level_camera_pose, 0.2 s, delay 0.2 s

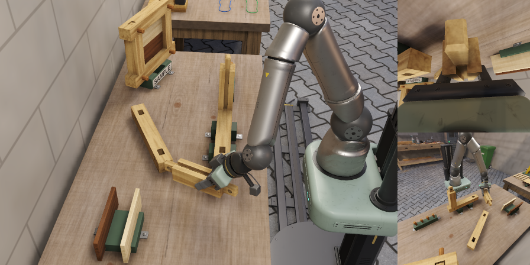R 19 914 864, -59 74 32, -50 -2 -87, 50. Base. Camera 1006, 0 65 76, 100 0 0
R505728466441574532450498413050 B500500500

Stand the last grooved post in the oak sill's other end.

R507717472454587521437485424040
